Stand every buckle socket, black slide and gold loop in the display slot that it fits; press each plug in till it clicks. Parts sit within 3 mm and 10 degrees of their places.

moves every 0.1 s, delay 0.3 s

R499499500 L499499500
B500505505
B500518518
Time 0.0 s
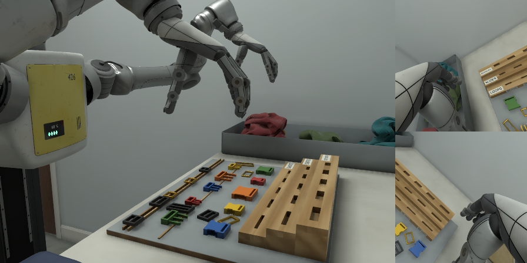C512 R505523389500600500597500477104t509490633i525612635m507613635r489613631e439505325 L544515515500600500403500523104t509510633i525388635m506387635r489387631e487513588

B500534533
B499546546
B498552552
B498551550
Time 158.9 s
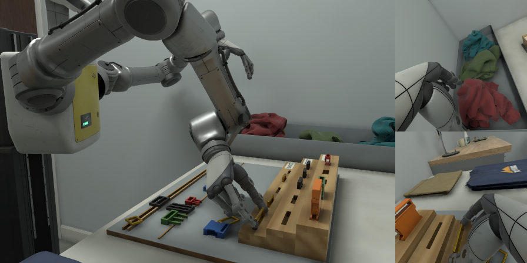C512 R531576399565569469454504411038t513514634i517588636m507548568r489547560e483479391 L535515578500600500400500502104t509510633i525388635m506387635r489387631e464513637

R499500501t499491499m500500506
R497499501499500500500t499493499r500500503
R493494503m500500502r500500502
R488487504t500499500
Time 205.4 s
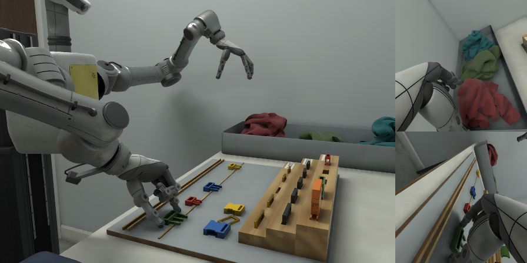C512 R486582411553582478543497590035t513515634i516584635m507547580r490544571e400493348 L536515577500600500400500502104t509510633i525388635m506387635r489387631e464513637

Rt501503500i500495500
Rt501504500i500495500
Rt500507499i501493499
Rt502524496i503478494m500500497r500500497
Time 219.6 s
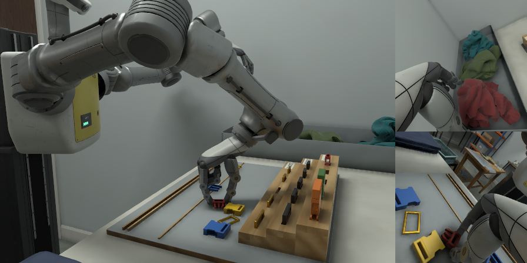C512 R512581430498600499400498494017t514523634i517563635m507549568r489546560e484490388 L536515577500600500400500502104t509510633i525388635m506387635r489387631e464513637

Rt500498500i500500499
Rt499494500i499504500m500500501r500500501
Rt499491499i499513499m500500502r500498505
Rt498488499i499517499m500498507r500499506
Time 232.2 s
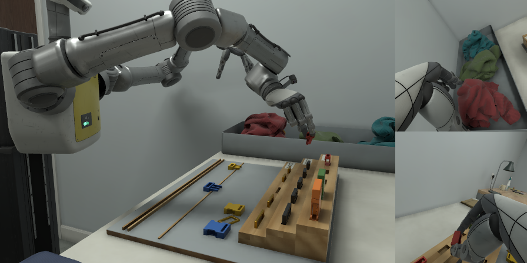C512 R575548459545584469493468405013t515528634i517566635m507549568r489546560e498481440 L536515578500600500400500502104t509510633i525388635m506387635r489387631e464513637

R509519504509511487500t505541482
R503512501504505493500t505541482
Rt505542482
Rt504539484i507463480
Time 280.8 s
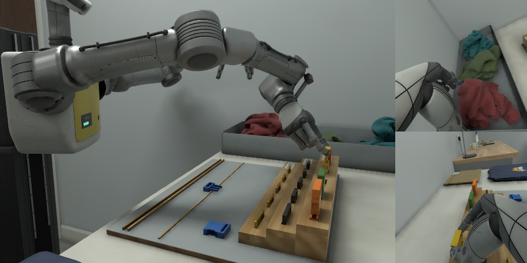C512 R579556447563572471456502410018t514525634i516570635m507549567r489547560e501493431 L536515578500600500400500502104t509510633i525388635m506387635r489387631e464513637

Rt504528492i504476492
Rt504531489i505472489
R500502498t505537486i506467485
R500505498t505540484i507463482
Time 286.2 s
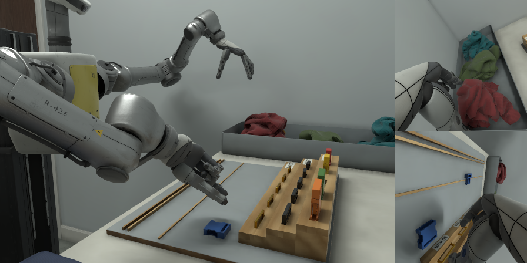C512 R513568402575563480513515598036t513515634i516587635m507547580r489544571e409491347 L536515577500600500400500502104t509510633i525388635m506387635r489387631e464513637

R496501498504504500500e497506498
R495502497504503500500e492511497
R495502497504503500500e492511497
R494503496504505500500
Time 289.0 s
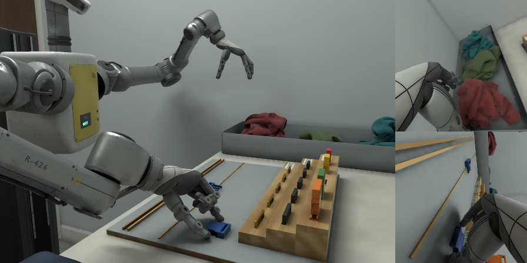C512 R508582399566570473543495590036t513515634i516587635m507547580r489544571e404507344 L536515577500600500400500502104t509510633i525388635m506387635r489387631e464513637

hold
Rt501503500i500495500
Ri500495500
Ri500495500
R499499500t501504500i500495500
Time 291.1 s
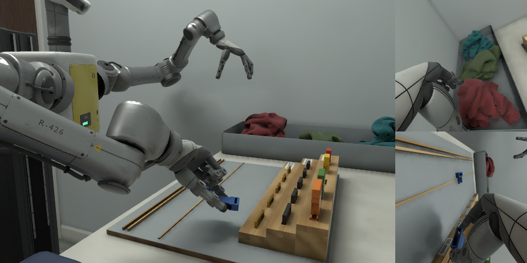C512 R514569403569572491512501599022t514522634i516572635m507547572r489544564e407500345 L535515577500600500400500502104t509510633i525388635m506387635r489387631e464513637

R520485508487476508500t501521495i503480493r500501498e553528505
R524484511483474510500t501521495m500501499r500501499e567523511
R528483514479473512500t501521496i503481494e581516522
R532483517475472514500t501521495
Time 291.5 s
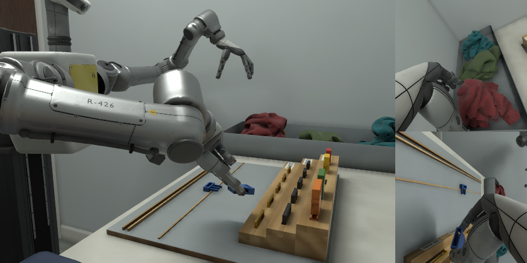C512 R520564405563578503478514596022t514522634i516571635m507548569r489546561e418510345 L535515577500600500400500502104t509510633i525388635m506387635r489387631e464513637

R535483519471471515500t501521495
R536483520469472515500t501521495
R535485522468473514500t501521495e581469565
R534488522468473514500t501521495e568457570
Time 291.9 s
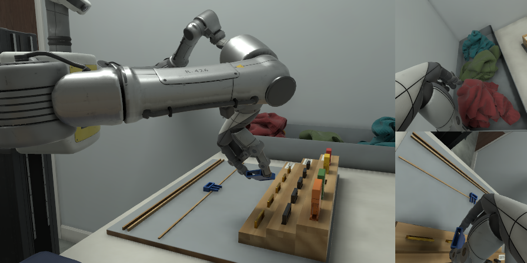C512 R532558410548588500439533572022t514522634i516571635m507548568r489546560e448517353 L536515577500600500400500502104t509510633i525388635m506387635r489387631e464513637

R534490521468472513500t500521495e559453577
R533493520468471512500t500521495e549455582
R531496519468469511500t500521495e538461583
R529498517470468510500t500521495e528469581
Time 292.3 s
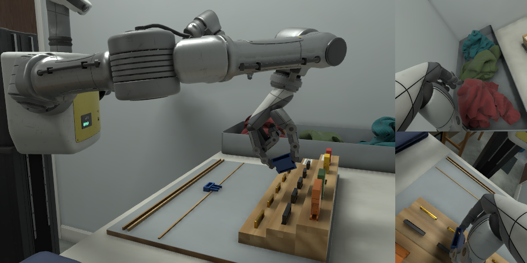C512 R546553417534591476411539524022t514522634i516571635m507548568r489546560e480505378 L536515577500600500400500502104t509510633i525388635m506387635r489387631e464513637

R527500515473465508500t500521495e518474571
R525503512476462507500t500521495e510482554
R520507509480459505500t500521495
R516512506484457502500t500521495
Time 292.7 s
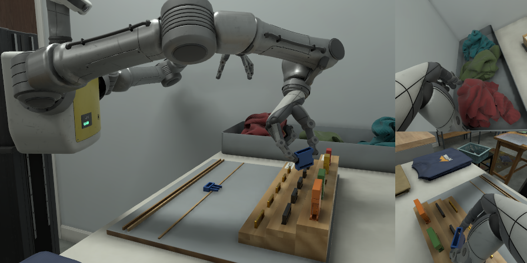C512 R559553424536581454408523468022t514522634i516571635m507548568r489546560e496489411 L536515578500600500400500502104t509510633i525388635m506387635r489387631e464513637

R511515504490464501500t500521495
R506517502495476500500t500521495e499503492
R503513501499487500500t500521495
Rt499517497i503484496
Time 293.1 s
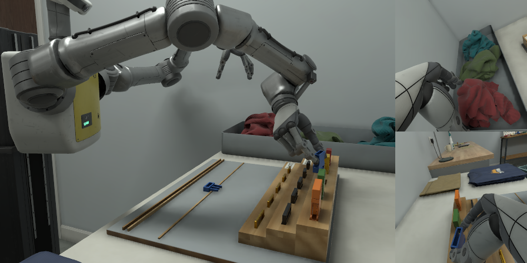C512 R569556428558572461441504419022t514522634i516571635m507548568r489546560e497482424 L536515578500600500400500502104t509510633i525388635m506387635r489387631e464513637

R499500500t499515497i502486496
Rt498509499i501491498m500501499
Rt498509499
R501500498t499509499i502491498
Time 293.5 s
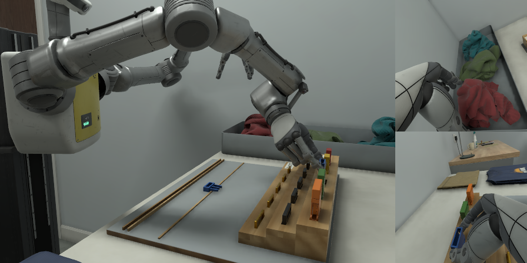C512 R571561429563571469455502411022t514522634i517571635m507548568r489546560e496482421 L536515578500600500400500502104t509510633i525388635m506387635r489387631e464513637

R503501496501500502500t499510498
R502501496501501502500t498511498
R500501498t498510498
R499503499t498510498
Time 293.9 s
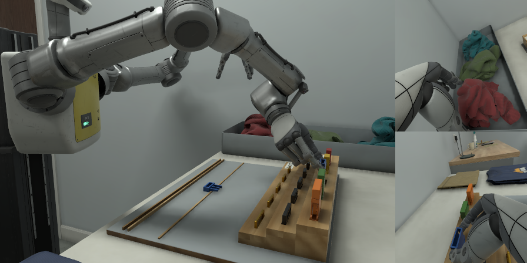C512 R571561429563571470455502411024t514521634i517571635m507549567r489546560e496482421 L536515578500600500400500502104t509510633i525388635m506387635r489387631e464513637

R499505499t498510498
R499507499t498510498
R499509499t498510498m500500501
R499507499t498510498
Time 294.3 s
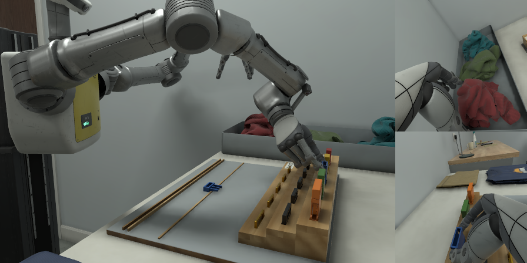C512 R571562429562573469454502411023t514521634i517571636m507549567r489546560e497483421 L536515578500600500400500502104t509510633i525388635m506387635r489387631e464513637

Rt498510499
Rt498510499
Rt498510499
Rt499510498
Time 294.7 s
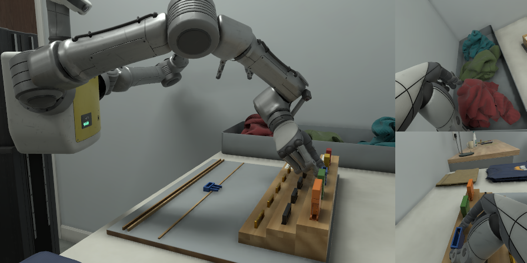C512 R572565429562572469454502411023t514521634i517572636m507549568r489546560e498485421 L536515578500600500400500502104t509510633i525388635m506387635r489387631e464513637

Rt499510498
Rt499510498
R499501498t499510498
Rt499510498
Rt499510498i501490497
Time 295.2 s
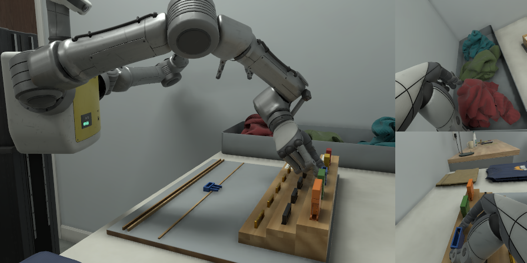C512 R572565429562572470454502411023t514521634i517572636m507549568r489546560e498485421 L536515578500600500400500502104t509510633i525388635m506387635r489387631e464513637

R500500499t499512498i501488497
Rt499515498i501486496
Rt499510499i501491498
Rt500502500i501498500
Rt500499500i501501500
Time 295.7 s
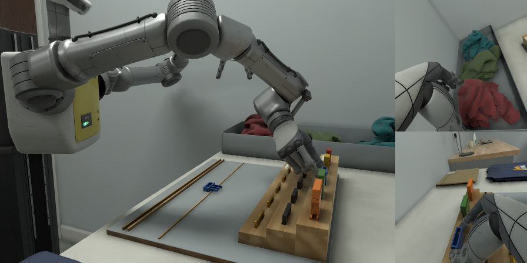C512 R572565428562572470454502411023t514521634i517571635m507549568r489546560e498486421 L535515578500600500400500502104t509510633i525388635m506387635r489387631e464513637

R499500499
Rt500499500i500501500
Rt500499500
Rt500496500i500504500
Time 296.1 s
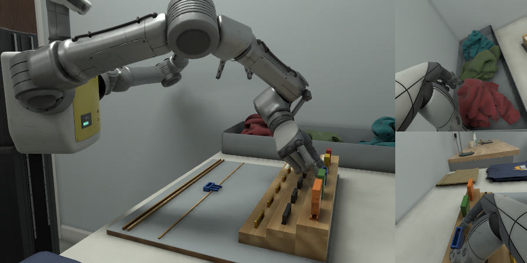C512 R572565428562573470454502411025t514520634i517573636m507549568r489546560e498486421 L536515578500600500400500502104t509510633i525388635m506387635r489387631e464513637

Rt499493500i500511500m500499504r500498504
Rt499492500i499513500m500498508r500499506
Rt499496500m500498508r500499506
Rt500499500m500499507r500499506
Rt501502500m500500505r500499505
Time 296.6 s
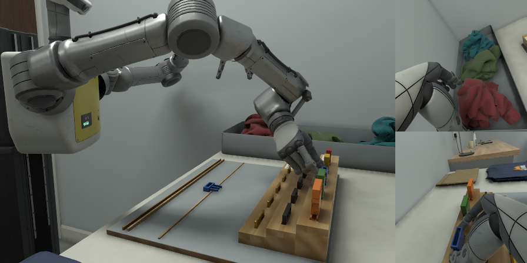C512 R572566428562573470454502411031t513516634i517578636m507549569r489546561e498486421 L536515578500600500400500502104t509510633i525388635m506387635r489387631e464513637

Rt501503500r500499504
R498499499
R496496500
R492491502
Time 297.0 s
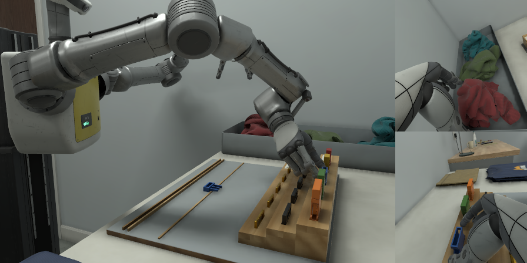C512 R572566428562573469454502411038t512512634i516587636m507547578r489544569e498486421 L536515578500600500400500502104t509510633i525388635m506387635r489387631e464513637

R488485504
R485476506500499501500
R484471506502495504500
R484476504507482514500
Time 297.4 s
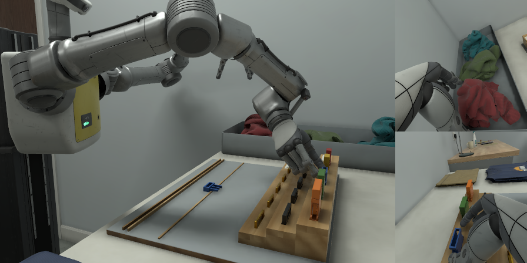C512 R570564429562572470454502411036t513515634i516587636m507547580r489544571e497484421 L536515578500600500400500502104t509510633i525388635m506387635r489387631e464513637

R484485501511471523500
R483491501513465527500
R481493503513463526500
R479496506512462524500
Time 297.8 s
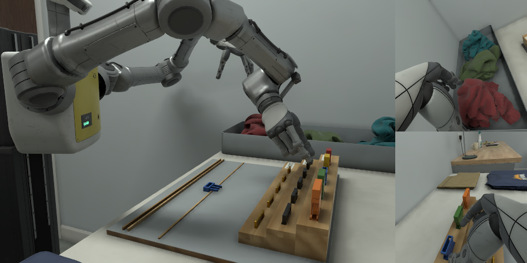C512 R564554432558579479465502406036t513515634i516587636m507547580r489544571e492475415 L536515578500600500400500502104t509510633i525388635m506387635r489387631e464513637

R478498508511462523500
R476501510510461521500
R474504511510459518500e487511475
R472506512508458515500
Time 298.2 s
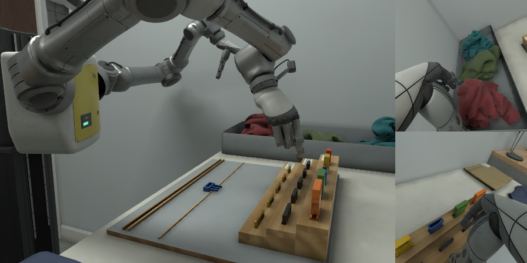C512 R555552435525595517514513402036t513515634i516587636m507547580r489544571e481471395 L535515577500600500400500502104t509510633i525388635m506387635r489387631e464513637

R470507514506457511500
R469509516504457507500
R468511517503456503500
R467512517500456499500
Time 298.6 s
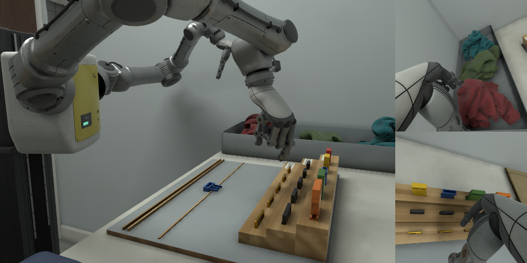C512 R543554440484594530559534427036t513515634i516587636m507547580r489544571e475474384 L536515577500600500400500502104t509510633i525388635m506387635r489387631e464513637

R467512516498457494500e493505491
R467513516496458490500e492501492
R468513516494459486500
R470514514492460482500
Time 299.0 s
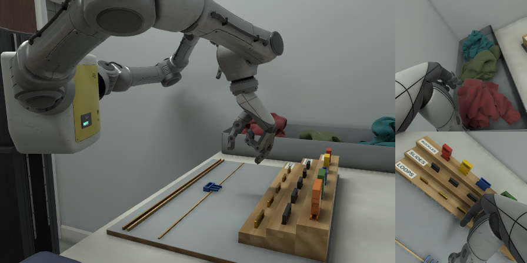C512 R529558447464592514589538477036t513515634i516587636m507547580r489544571e472479378 L536515577500600500400500502104t509510633i525388635m506387635r489387631e464513637

R472515512491461480500
R474515510490462478500
R477516508489463476500
R480516506488464474500
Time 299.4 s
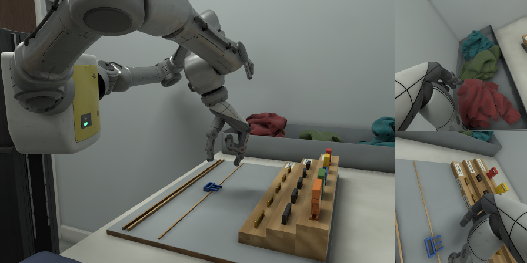C512 R517564452483598488593520531036t513515634i516587636m507547580r489544571e468479374 L535515578500600500400500502104t509510633i525388635m506387635r489387631e464513637

R484516505489467475500e501513495
R489514503491475480500
R493512502494484487500
R497507500497493494500
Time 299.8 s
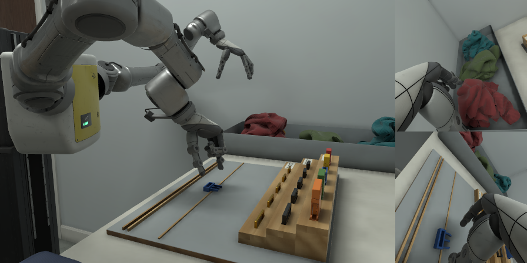C512 R509571455528593475566500575036t513515634i516587636m507547580r489544571e467482372 L535515578500600500400500502104t509510633i525388635m506387635r489387631e464513637

hold
hold
R499499500
hold
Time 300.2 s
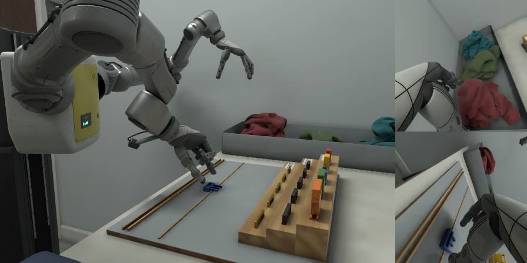C512 R507575456553582478543496590036t513515634i516587636m507547580r489544571e468487370 L536515577500600500400500502104t509510633i525388635m506387635r489387631e464513637

hold
R499499500
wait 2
R500508500500499500500
R500516501
R500517500
R500512500
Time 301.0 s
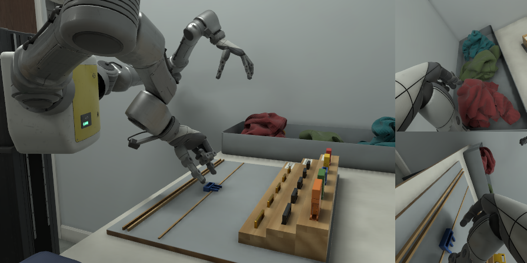C512 R507575456553582478544496590036t513515634i516587636m507547580r489544571e468487370 L536515578500600500400500502104t509510633i525388635m506387635r489387631e464513637

R499506500
hold
hold
hold
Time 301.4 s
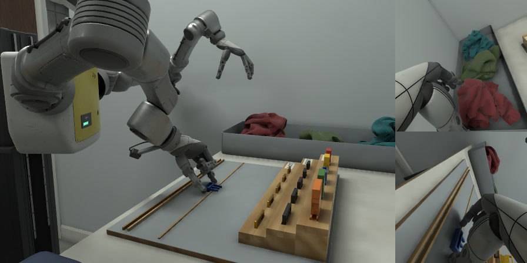C512 R507582456553582478543496590036t513515634i516587636m507547580r489544571e470492371 L536515577500600500400500502104t509510633i525388635m506387635r489387631e464513637

Rt500499500i500498500
Rt500502500i500495500
hold
Rt501503500i500495500
Ri500494500
Ri500494500
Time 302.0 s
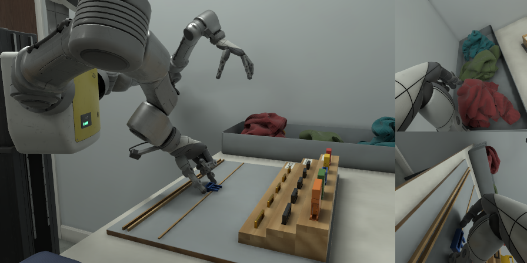C512 R507582456553582478543496590035t513515634i516584636m507547580r489544571e471493371 L536515578500600500400500502104t509510633i525388635m506387635r489387631e464513637

Rt501504500i500494500
Rt501504500i500494500
Rt501505500i500494500
Rt501505500i500493500
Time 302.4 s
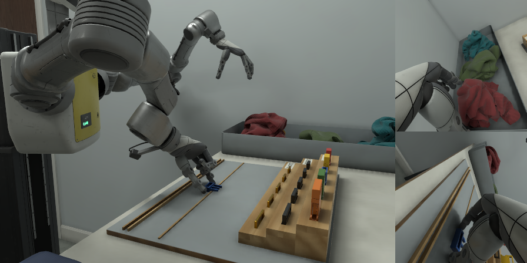C512 R507582456553582478543496590030t513516634i516578636m507547580r489544571e470493371 L536515577500600500400500502104t509510633i525388635m506387635r489387631e464513637

Rt501505500i500493500
Rt501516497i502484495m499500499r500500499
R499500499t503532492i505470488m500500496r500500497
Rt504538488i507465484
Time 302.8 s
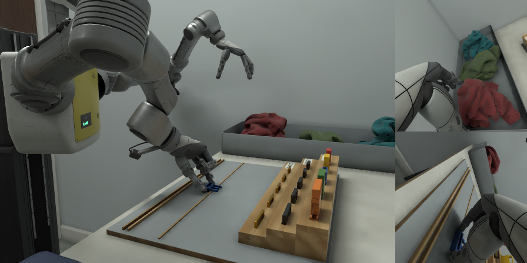C512 R507582456553582478543496590026t513518634i516573636m507547580r489544571e470493371 L535515577500600500400500502104t509510633i525388635m506387635r489387631e464513637

R500497499t503531492i505474490m500500497r500500497
R503485498501501500500t502523495i504481493m500500497r500500497
R507471497503504501500t501521496i503481494m500500497r500500497
R512467495511515508500t501520496i501481494m500500497r500500497
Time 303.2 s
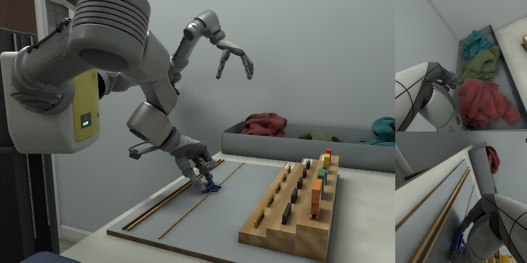C512 R507582456553582478543496590023t514520634i516570635m507547576r489544568e470493371 L536515577500600500400500502104t509510633i525388635m506387635r489387631e464513637

R517470493520527515500t501520496m500500497r500501497
R521474490525532518500t502522495i503479493m500500497r500501497e483488492
R523476488526533518500t501522495m500500497r500501497
R525477487526532518500t502526494i504475491m500500497r500501498
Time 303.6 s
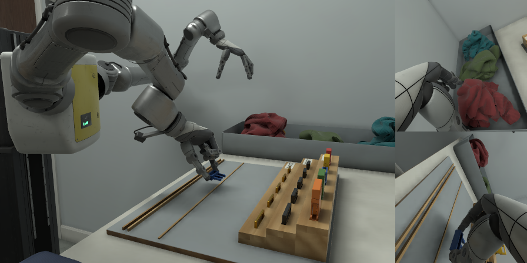C512 R511571455543588480556491582023t514520634i516571636m507547573r489544564e466486369 L535515578500600500400500502104t509510633i525388635m506387635r489387631e464513637

R527477486527531518500t503530492i505471489m500501498
R528479483527532517500t503534490i505467486m500501498r500502499
R529481482526533516500t504538488i504464483
R529483482524533515500t505541485i500461479
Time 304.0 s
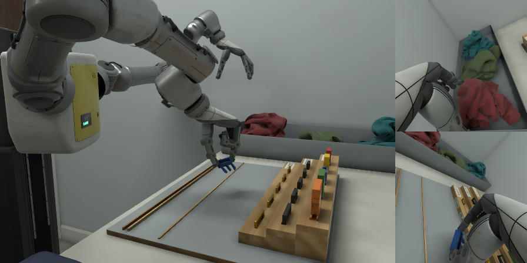C512 R520562451511599503590488542023t514520634i517571636m507547569r489545561e459482365 L536515577500600500400500502104t509510633i525388635m506387635r489387631e464513637

R530483483523534514500t505541485i504461480e501502500
R530485483521536512500t505542485e505498504
R531486483519538510500t505542485i507462481
R531487483515539508500t505542485
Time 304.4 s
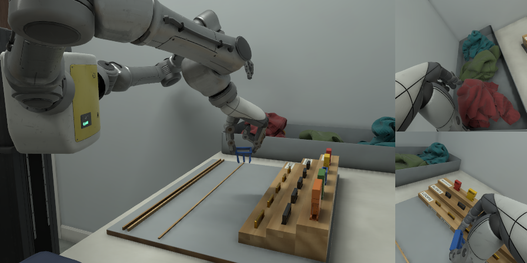C512 R531555446498594534600503499023t514520634i517571635m507548568r489547560e455484362 L536515577500600500400500502104t509510633i525388635m506387635r489387631e464513637

R530489484512541506500t505542485
R528491486508543502500t505542485
R527493488503544500500t505542485e528486526
R525495491498544497500t505542485e536484536
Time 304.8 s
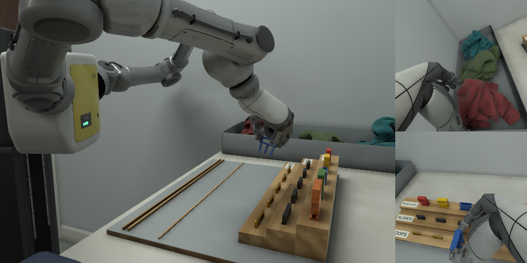C512 R547548439512580559579528446023t514521634i517571635m507548568r489547560e457483364 L536515577500600500400500502104t509510633i525388635m506387635r489387631e464513637

R524497493493545494500t505542485
R521501495489545490500t505542485
R519504498485544488500t505542485
R515508500481542486500t505542485
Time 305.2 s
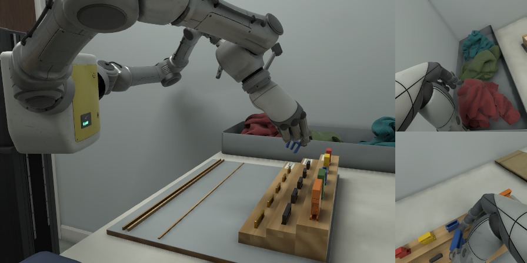C512 R560545433546577544532532411023t514521634i517571635m507548568r489547560e467478374 L535515577500600500400500502104t509510633i525388635m506387635r489387631e464513637

R511511502480538485500t505542485
R507514503483528487500t505542485
R504515502488517492500t505542485
R501510500494508496500t505539487i506464483
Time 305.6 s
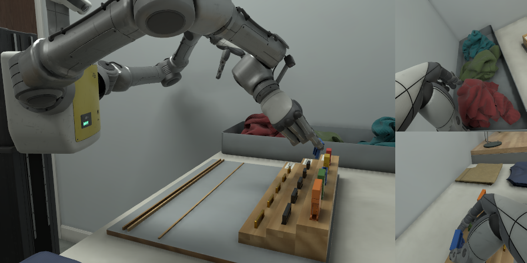C512 R568548430571570491476512404023t514521634i517571635m507548568r489547560e486477397 L536515578500600500400500502104t509510633i525388635m506387635r489387631e464513637

Rt505535489i505468486
R498499499499500499500t504527493i504475491m500501499r500500499
Rt503519496i503482494
hold
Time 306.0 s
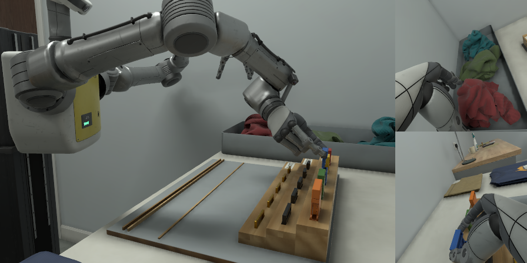C512 R571553430573559466456503410023t514521634i516571635m507548568r489547560e496485415 L536515578500600500400500502104t509510633i525388635m506387635r489387631e464513637

R499500499
R500501497502500501500
R500503496503500501500
R499504497
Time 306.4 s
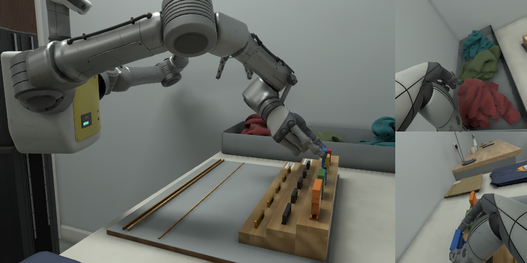C512 R571552430573558465456502410024t514520634i516571635m507549567r489547559e496485415 L536515578500600500400500502104t509510633i525388635m506387635r489387631e464513637

R499506498501500500500
R499507499
R499507500
R499504500
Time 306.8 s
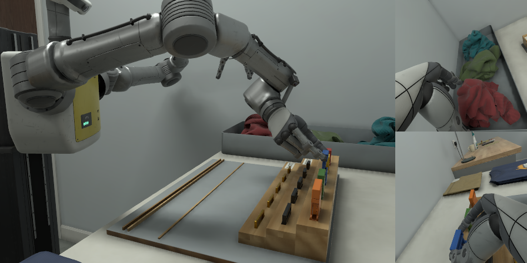C512 R571554429573560467456504410024t514520634i516571635m507549567r489547559e496486414 L536515578500600500400500502104t509510633i525388635m506387635r489387631e464513637

Rt503522496i503479494m500499501r500500501
Rt503526494i504475491
Rt504530492i505472489
R499502498t505536489i507466485
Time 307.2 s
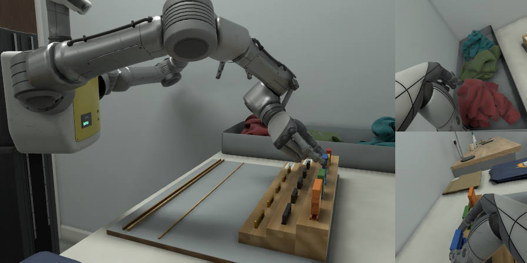C512 R571556429573560467456505411024t514520634i516571635m507549567r489547559e496487414 L535515578500600500400500502104t509510633i525388635m506387635r489387631e464513637

R499506498t505540487i507463483
R500510498t505542485i507461481
R501512498t506542485i508462482
R502513498t505542485
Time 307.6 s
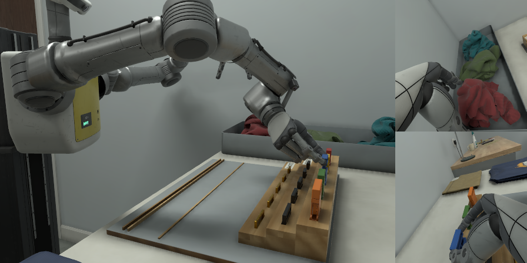C512 R571557429573560467456505411023t514520634i516571635m507548568r489547560e497488414 L535515578500600500400500502104t509510633i525388635m506387635r489387631e464513637

R502514497t505541486
R501511498t505541486
R501510498501500501500t504541486i507461481
R501510498t504541485
